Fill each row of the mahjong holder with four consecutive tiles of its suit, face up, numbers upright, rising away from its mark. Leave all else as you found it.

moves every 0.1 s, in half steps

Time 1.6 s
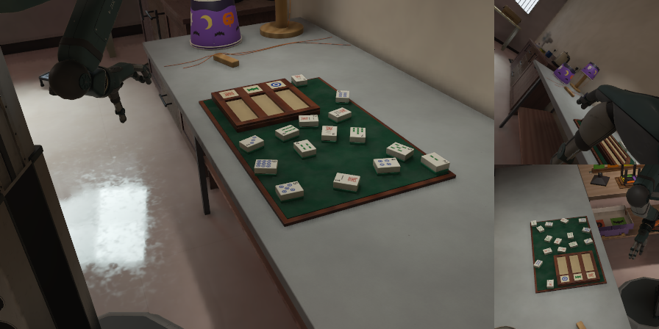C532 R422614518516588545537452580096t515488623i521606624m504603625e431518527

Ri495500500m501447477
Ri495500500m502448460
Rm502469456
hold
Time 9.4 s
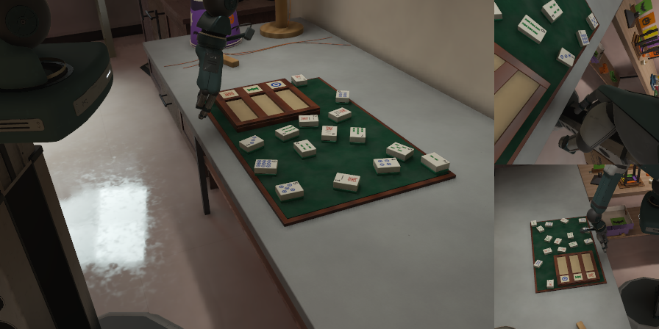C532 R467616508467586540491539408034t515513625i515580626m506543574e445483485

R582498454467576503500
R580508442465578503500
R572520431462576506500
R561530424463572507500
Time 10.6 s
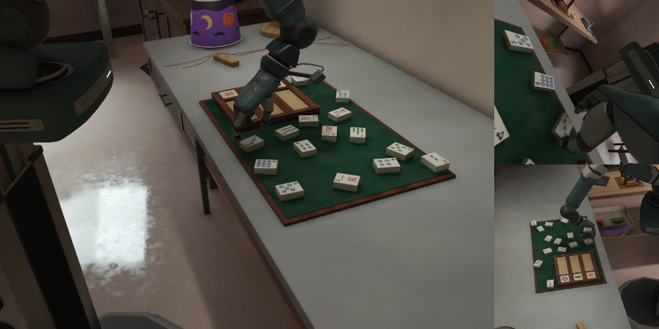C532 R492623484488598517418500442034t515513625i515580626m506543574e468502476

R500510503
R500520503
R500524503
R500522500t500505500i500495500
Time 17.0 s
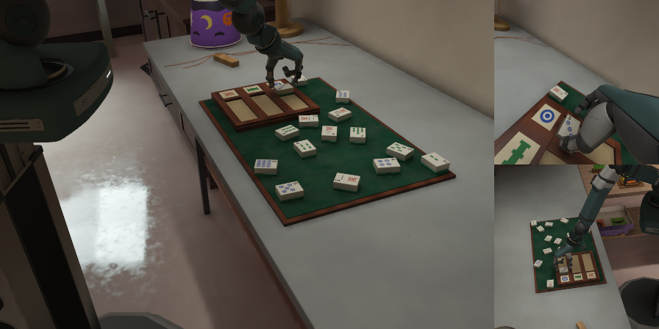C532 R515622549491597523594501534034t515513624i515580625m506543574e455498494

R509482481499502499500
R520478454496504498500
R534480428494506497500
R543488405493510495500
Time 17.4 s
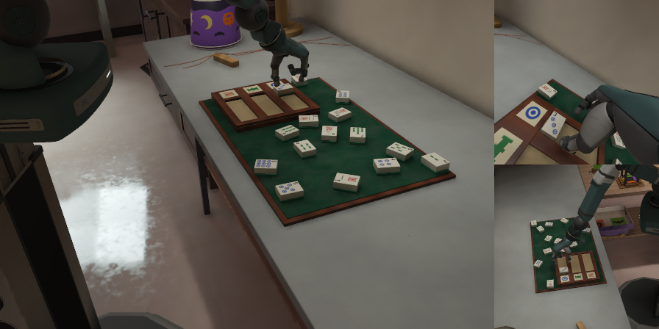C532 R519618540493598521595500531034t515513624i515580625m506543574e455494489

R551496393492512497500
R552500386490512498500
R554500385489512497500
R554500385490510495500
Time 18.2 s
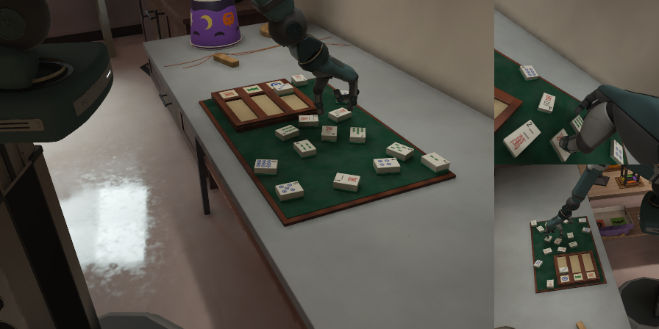C532 R542617493500600508599499514034t515513624i515580625m506543574e464494468

R553498383490510498500
R553500383490510501500
R552504386490510501500
R548514398492508500500
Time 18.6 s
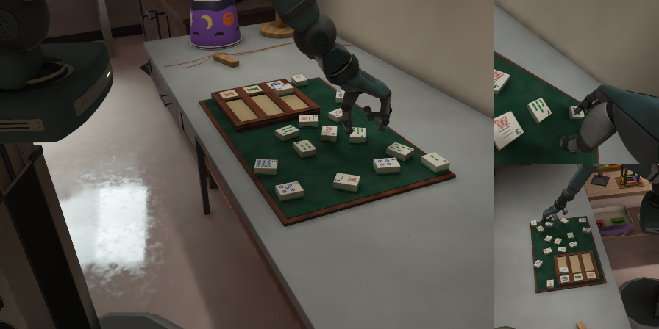C532 R553618469500600501600500507034t515513624i515580625m506543574e469497457

R540524414493506498500
R526526440494504500500
R514524468
R503514486499500499500
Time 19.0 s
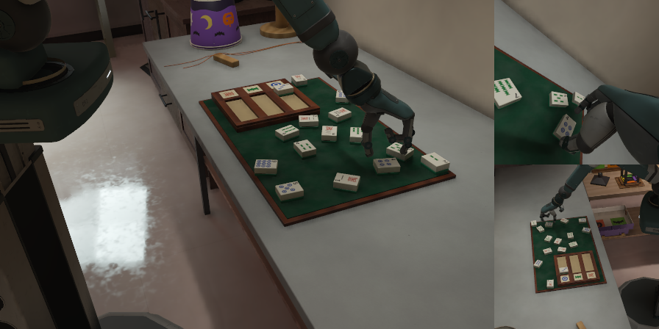C532 R559623456499600498600501504034t515513624i515580625m506543574e473503452

R499506496
hold
hold
R501512499
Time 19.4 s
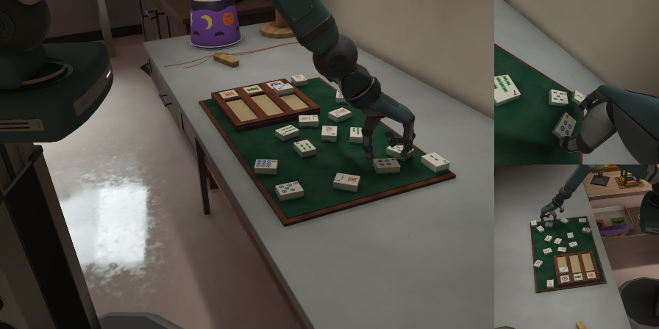C532 R559623455500600497600500504034t515513624i515580625m506543574e473504452

R501522499
R500524500
R500522500t500506500i500495500
R500514500
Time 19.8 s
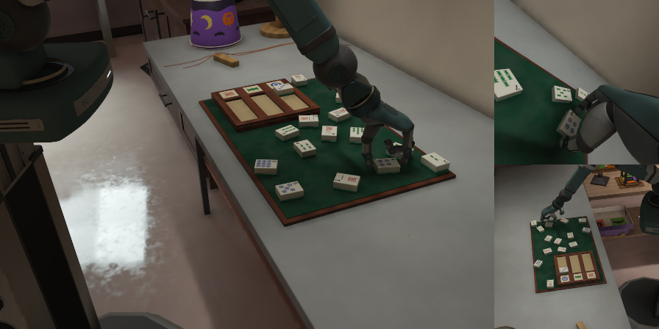C532 R559628455500600497600500504032t515514624i515579625m506543574e475507451

R500506500i500495500
Rt500504500i500495500
Rt500501500i500498500
Rt501505499i501494499m500500499
Rt501509499i501491499m500500497
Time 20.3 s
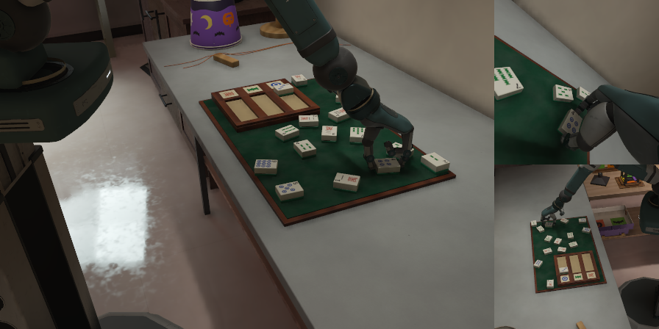C532 R559629455500600497600500504026t515518624i515575625m506543573e475508451

R495486507t501510499i501490499
R491470519501498501500t501511499i501489499m500500497
R478452547504496502500i501489498m500500497
R465446574506494503500m500500497
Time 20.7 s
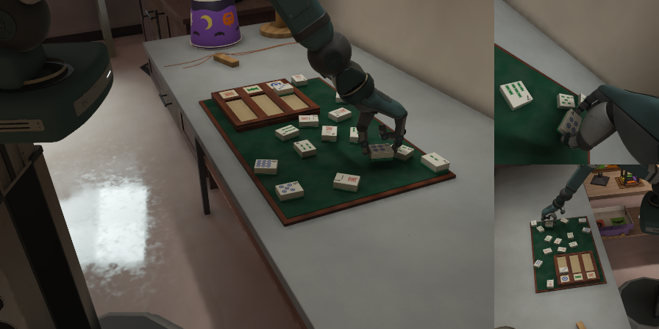C532 R556622462499600499600501506025t515519625i515574626m506543569e472502454

R454452597507492505500m500500497
R448468611507490507500
R446486615507488507500m500500497
R446496618507488507500
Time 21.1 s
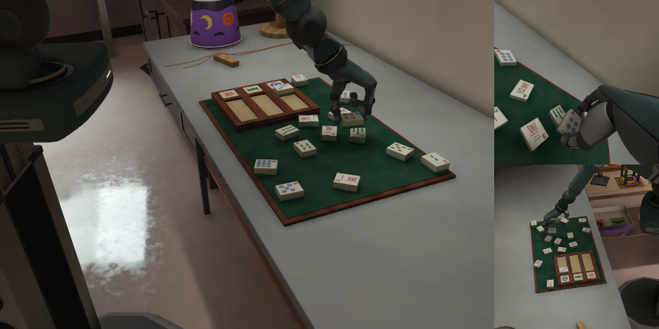C532 R545616485495600504599504514025t515519625i515574625m506543566e466494463

R445500620507488507500m500500497
R443500621507488507500
R443500621507488507500
R445500620507488507500m500501499
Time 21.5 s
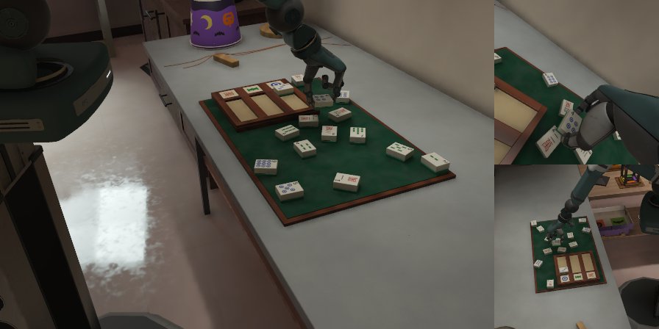C532 R533616510489599508597509523025t515519625i515574625m506544564e461492474

R445500620505488509500
R446500618505488509500
R449502607504488507500
R456504590504490504500
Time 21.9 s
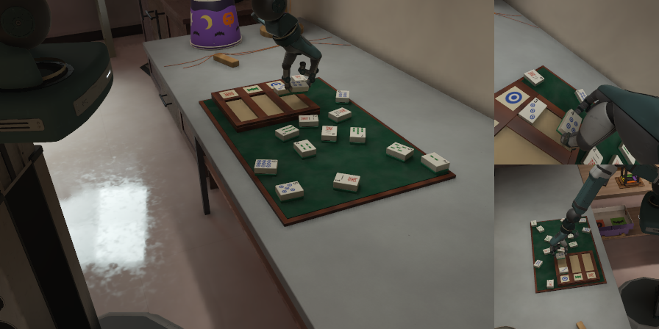C532 R522616533483598509594513532026t515519625i515574625m506544563e457493485

R471506560503494503500
R485506531
R494506514501500501500
hold
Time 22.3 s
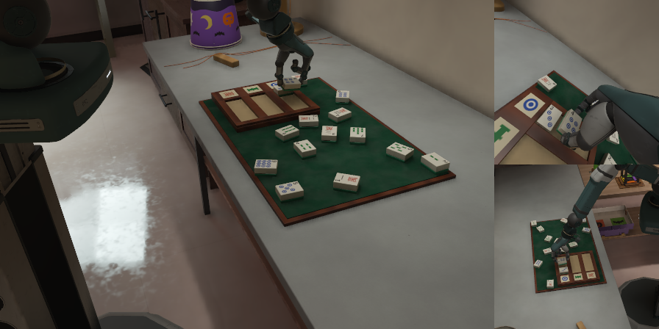C532 R519618540482598510593514534026t515519625i515574625m506544563e456495489

hold
hold
hold
R500510500
R500522500500498500500
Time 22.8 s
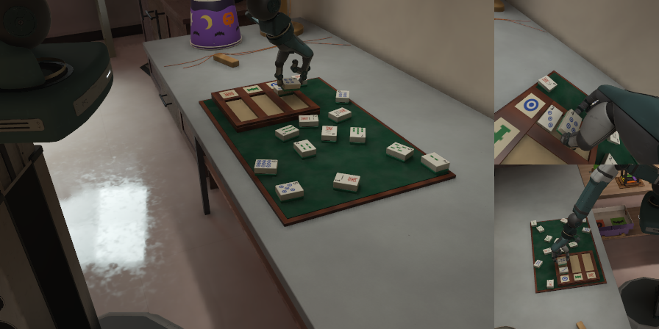C532 R519618540482598510593514534026t515519625i515574625m506544563e456496490

R500526500
R500522500
R503512500500500500500
R503506500501500499500
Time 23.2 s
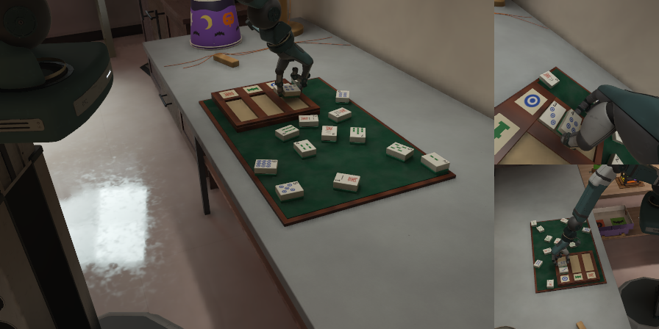C532 R519623540482598509593514534026t515519625i515574625m506544563e458499491

R497506500509500486500
R490508498516500477500
R489506502513502482500
R493506507507502493500
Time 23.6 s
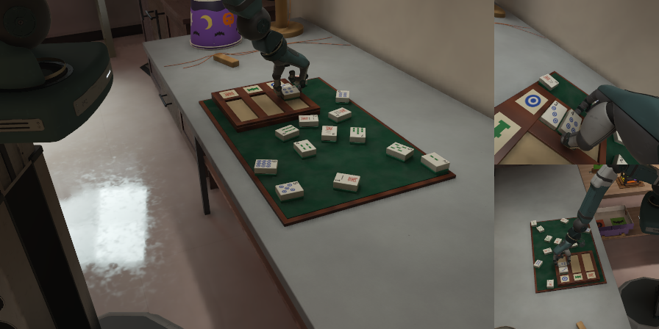C532 R518624540493598518594501534026t515519625i515574625m506544563e457498491

R495506507
R497506506
hold
R499502501500500500500
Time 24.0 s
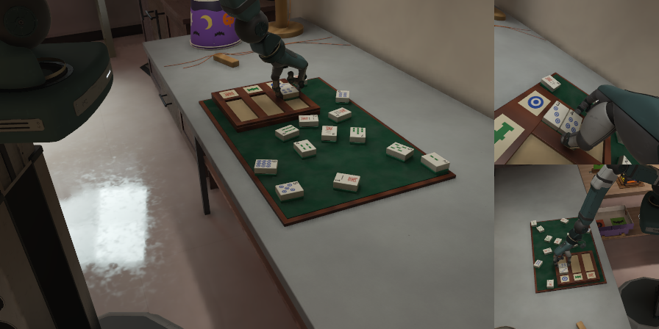C532 R517625542493598519594500534026t515519625i515574625m506544563e458499492

hold
hold
R500500500t500506499i501495499
R500498500t500499500i500499500
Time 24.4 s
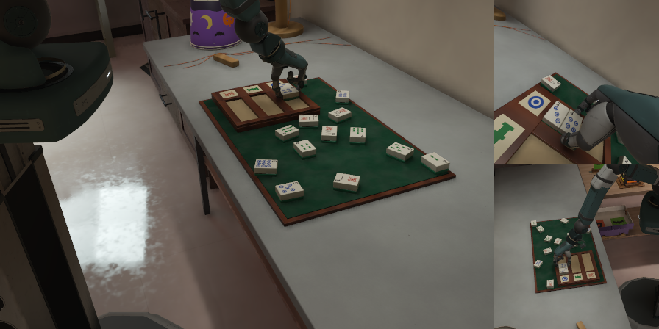C532 R517625542493598519594500534026t515519625i515574625m506544563e458499492

Rt500498500i500502500
R500496500t500496500i500504500
R499486499t500495500i500506500m500499503
R497476494t500497500i500503500m500499505
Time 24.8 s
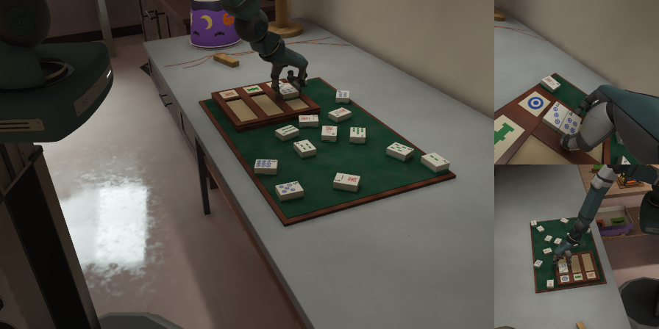C532 R517624542493598519594500534032t515515625i515578625m506544564e457498492

R498468474496498498500t500498500i500502500m500500506
R496464449493498495500m500500506
R493476416490498493500m500500506
R490490389486498491500
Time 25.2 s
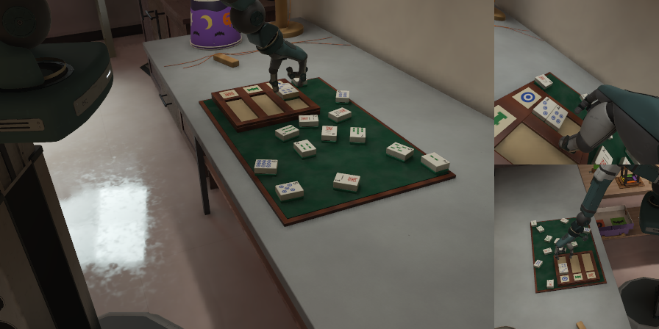C532 R516618531496599515593498536034t515513625i515580625m506543572e454491485

R489498374483498491500
R491500369483500491500m500500501
R491500367483502491500
R490500365482502492500
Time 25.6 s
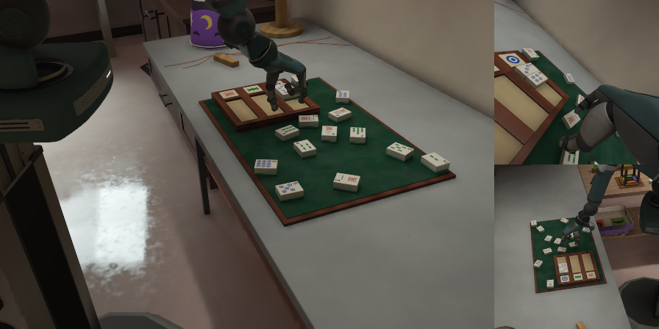C532 R514617504503600503593496536034t515513625i515580625m506543574e454485474

R490502365480502494500
R491502364480504494500
R492500362480506494500
R492500362480506496500
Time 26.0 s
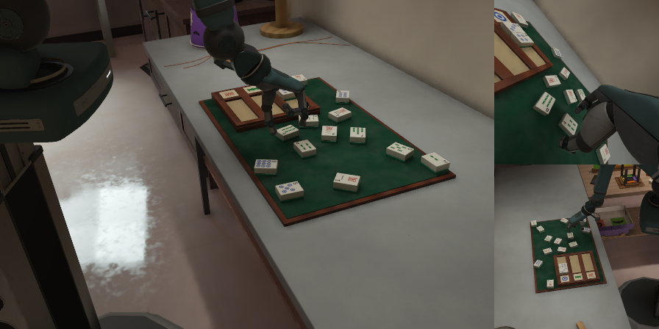C532 R512617475509599490594495534034t515513625i515580625m506543574e454482462

R491502364479508498500
R492504365479508498500
R492514377482508498500
R493526395484508501500
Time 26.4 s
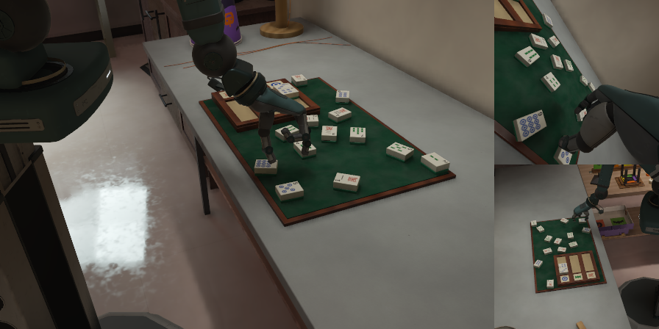C532 R510619448509597476596498529034t515513625i515580625m506543574e455482450

R497530429490504501500
R499524460494502500500
R499516482
hold
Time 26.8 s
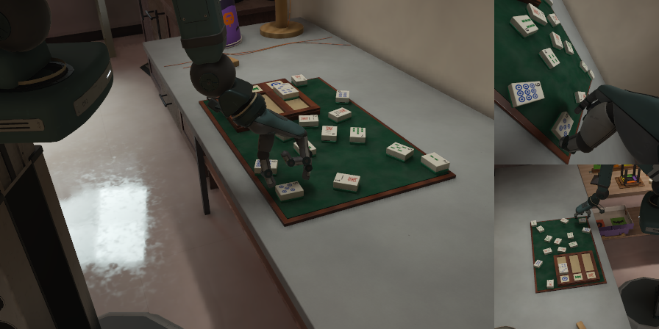C532 R509624438508595471596500527034t515513625i515580625m506543574e459486445

hold
R499500499500500500500
hold
R500500500
R500502500
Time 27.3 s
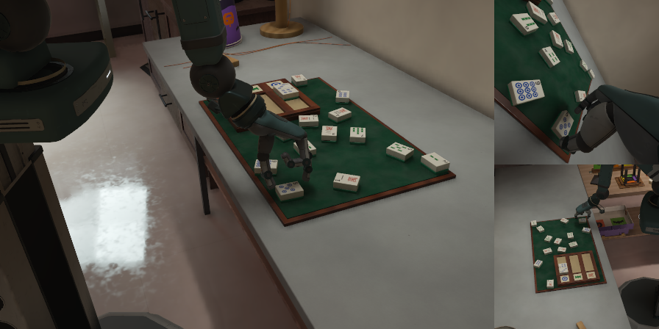C532 R509624438508595470596500527034t515513625i515580625m506543574e459486444

R500510500
R500520500
R500522500
R500520500t500505500i500495500
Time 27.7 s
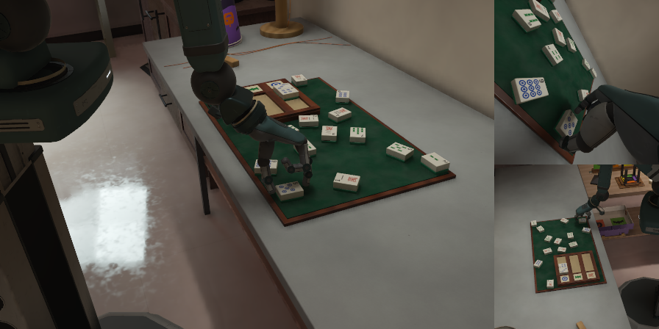C532 R509627438508595470596500527034t515513625i515580625m506543574e462489444

R500514500
R500508500t500505500i500495500
Rt500505500i500495500
Rt500499500i500495500
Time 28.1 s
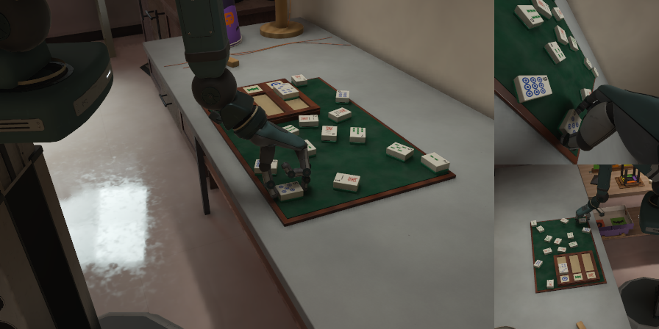C532 R509629438508595470596500527027t515517625i515575626m506543574e464491444

Rt500503499i500497499
R501498501t501507499i501494499m500500498
R500486508t501512498i501492498m500500497
R503470521503498500500i501491499m500500497
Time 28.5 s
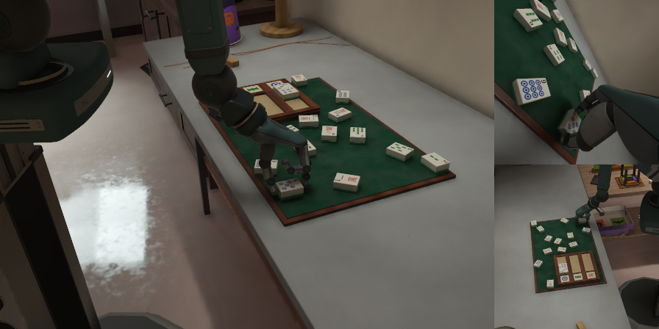C532 R510627439508595471596500527026t515518624i516574625m506543572e463490444

R507454551508496503500t501511498i501490498m500500497
R511446580513494505500m500500497
R513456605517494506500m500500497
R518472622518494508500t500510499m500500497
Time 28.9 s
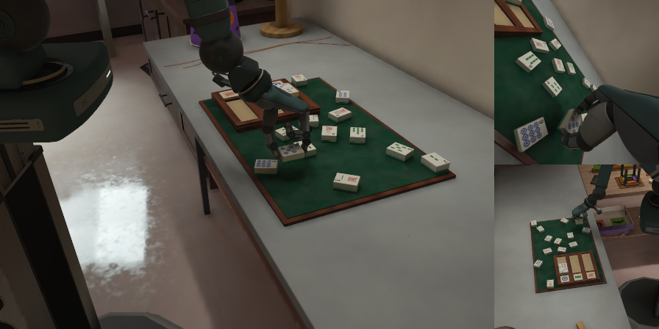C532 R512618458506598480595501531025t516519624i516574625m506543568e455482452

R519488630517494509500
R519496632517494509500m500500497
R518500634515496510500
R518500634517496512500
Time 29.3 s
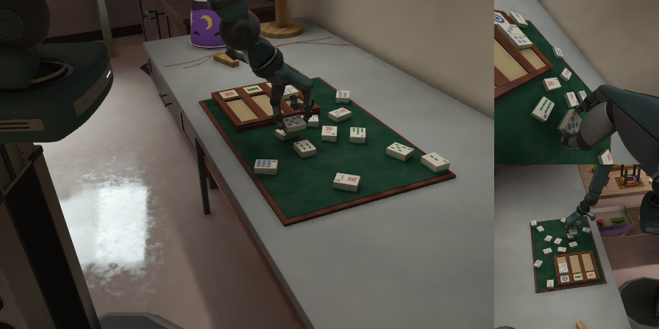C532 R515617481500600490594504535025t515518624i516574625m506544565e454483464

R519500635514498512500t501511498m500501498
R519500635514500512500
R516502632514502512500
R515500631512504513500
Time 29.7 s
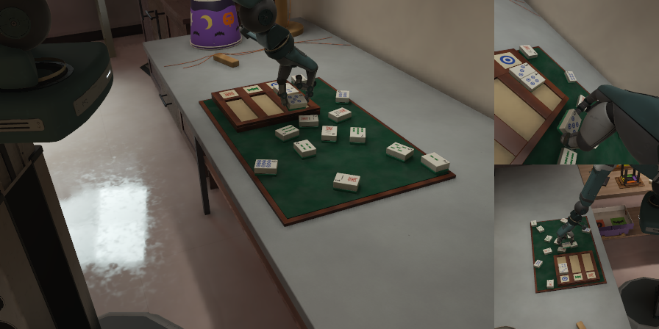C532 R520617513489599501593510535026t515519624i516574625m506545563e456487476

R514500618511504512500
R512500598508504509500
R507500564505502506500
R502500534
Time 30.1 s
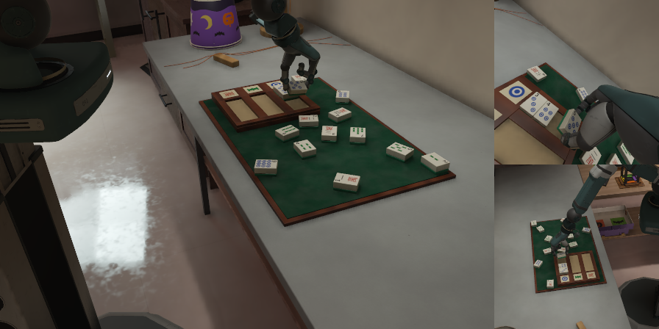C532 R522617531483598506593514534026t515519624i516574625m506545563e457493485

R499500514
R498502504
hold
hold
hold
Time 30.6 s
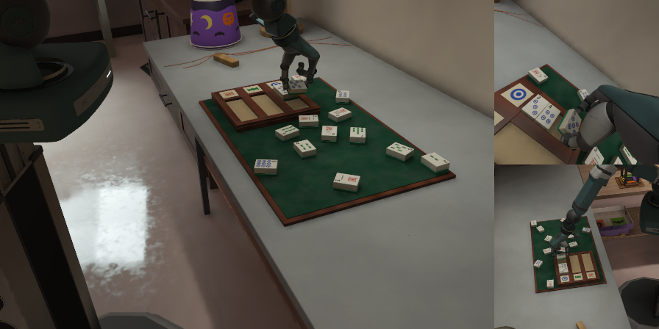C532 R522617532483598506593514534026t515519624i516574625m506545563e457494486

R500512500500502500500
R500526500501502501500
R500530500
R503522500
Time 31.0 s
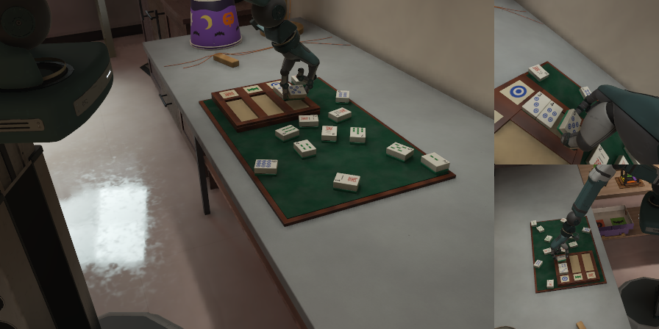C532 R522621532482598507593514533026t515519624i516574625m506545563e459496487

R503512500
R503506500502500496500
R497506500509500486500
R492506500515500478500
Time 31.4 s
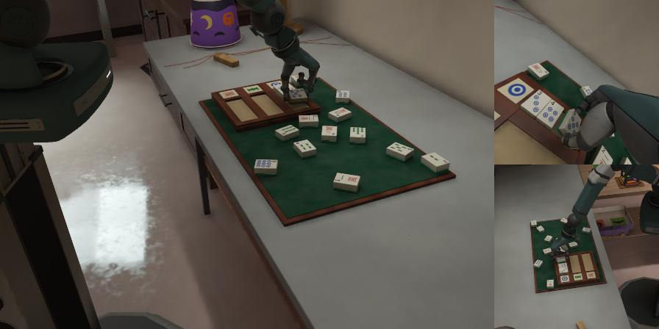C532 R522624532487599509594509534026t515518624i516574625m506545563e459498487

R492504500512500483500
R497502500506500492500
R500500500501500499500
hold
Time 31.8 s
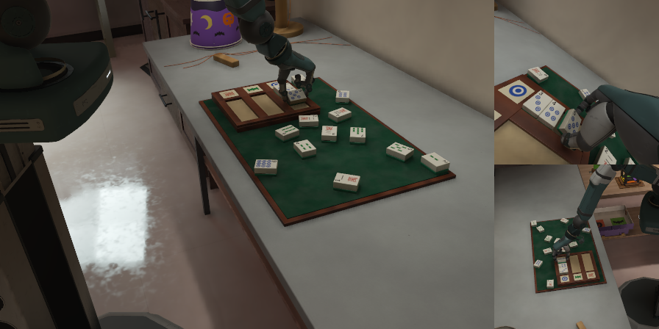C532 R521624532495599515594500534026t515518624i516574625m506545563e459497487

hold
R497504503
R495508507t500508499i500492499
R497508508503500500500i500493499
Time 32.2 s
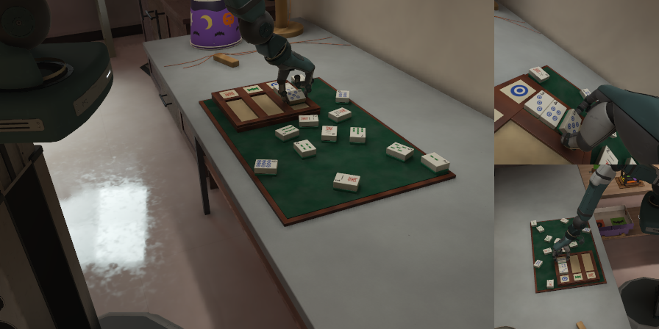C532 R521625533495599515594500534026t515518624i515574625m506545563e459498488

R497508508t500507499i500494499
Rt501506499
R499504501m500500501
Ri501495500
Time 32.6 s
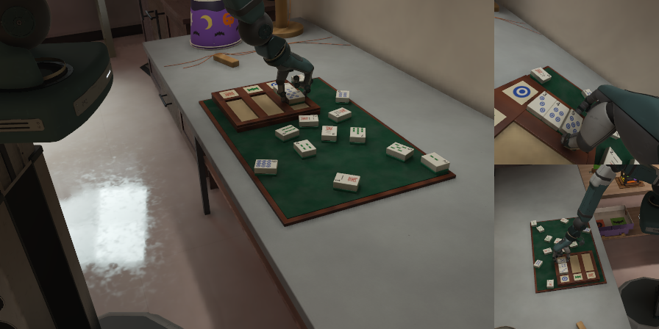C532 R521625534495599516594500534026t515518624i515574625m506545563e459499489

Rm500500502
Rt501504500i501496500m500500501
R500502500t500501500i500498500m500500499
R500500500t500499500i500501499m500500499
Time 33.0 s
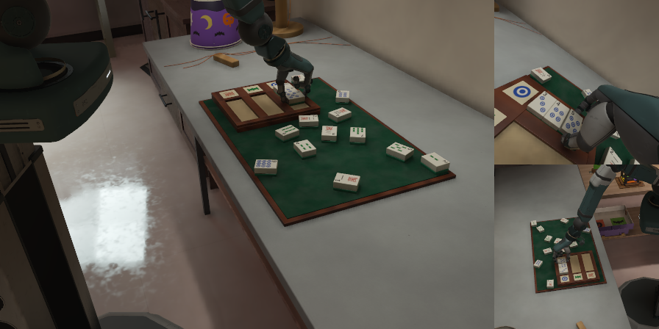C532 R520625534495599516594500534027t515518624i515575625m506545565e459498489

Rt500497500i500503500
R500498500t500496500i500504500
R501488499
R506478500501504501500m500499502
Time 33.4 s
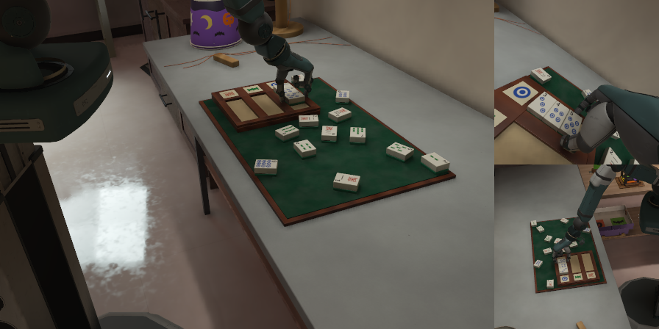C532 R521625534495599516594500533032t515514624i515578625m506544564e459498488

R527468502505514509500i500501500m500499506
R552466506511526515500t500502500i500499500m500499510
R586480510518542522500t501506500i501495500m500500507
R608496514523556528500t500504500i500497500m500500504
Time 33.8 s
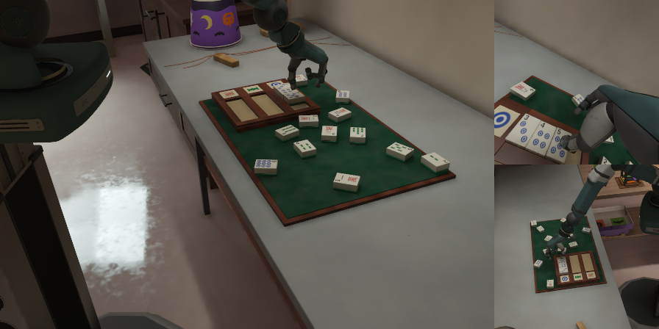C532 R528619535490597522598506520031t515515624i515578625m506543572e461499487

R613506513523558528500t500504500i500496500
R597512511519550523500t500499500i499500500m500500501
R566514504514534515500t500500501
R535516500508518506500t500499500i500501500
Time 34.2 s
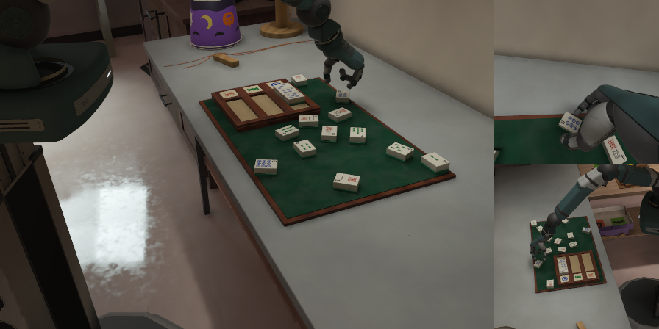C532 R551621539484589542595525482027t515518624i515575625m506543574e469513487

R513510499
R504504499
R501502499500500500500
hold
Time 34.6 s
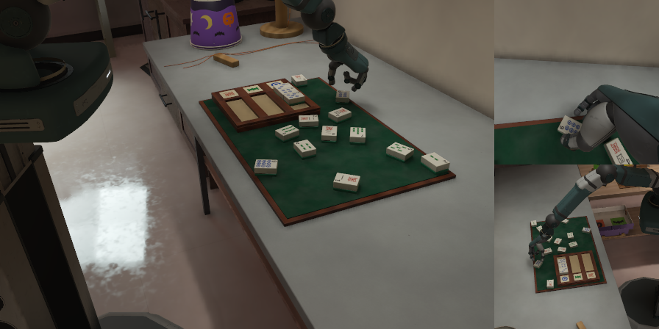C532 R553622540485588544594526479027t515518624i515576625m506543574e470515487

Rt500501500
hold
R499502499
R499514499
R500528500
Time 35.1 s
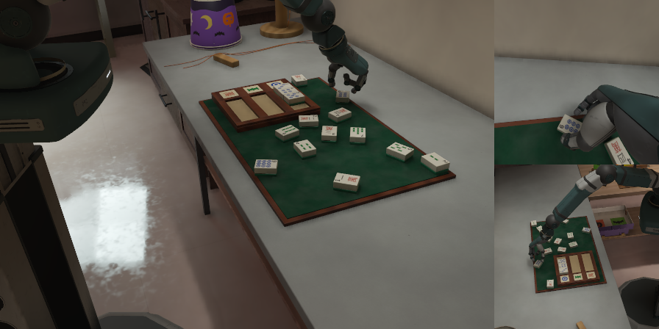C532 R552624539485588544594526479026t515518624i515576625m506543574e470516487

R501532501
R501528501t500505500i500495500
R499520499
R499510499i500495500
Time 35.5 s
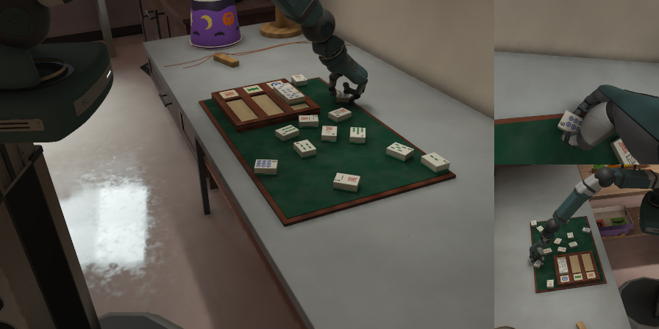C532 R552629539485588544594526479021t515522624i515572625m506543574e472520488

Rt500504500i500495500
Rt500504500i500499500
Rt500502499i500497499
R499498499t501505499i501493499m500500498
R499488499503506503500t500504499m500500497
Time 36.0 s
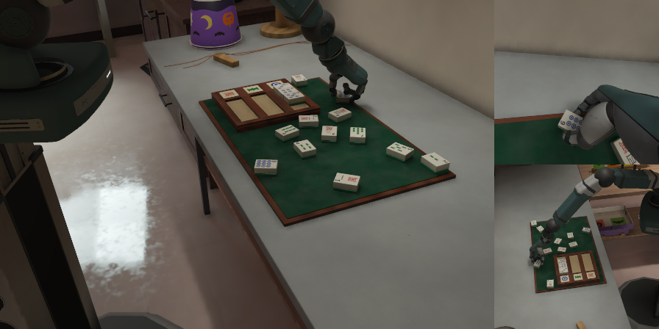C532 R552630539485588544594526479018t515524624i515572625m506543574e472520488

R496478498505514506500m500500497
R489470497512530513500t500502500i500495499m500500497
R483470497518548522500t500503500i500496499m500500497
R476482498523564531500m500500497
